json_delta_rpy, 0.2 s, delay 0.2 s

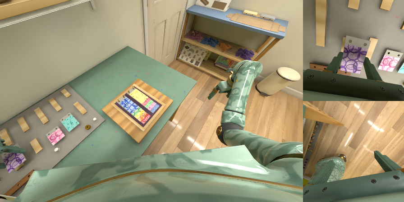R 438 -457 16, 0 0 -100, 0 -100 0, 110. L 216 548 67, 0 1 -100, 70 -71 -1, 57. Base. Camera 143 -7 532, 51 -6 -86, -11 -99 0

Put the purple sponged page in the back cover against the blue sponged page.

{"left": {"position": {"x": 19.4, "y": -42.6, "z": 7.0}, "grip": 0.43}}
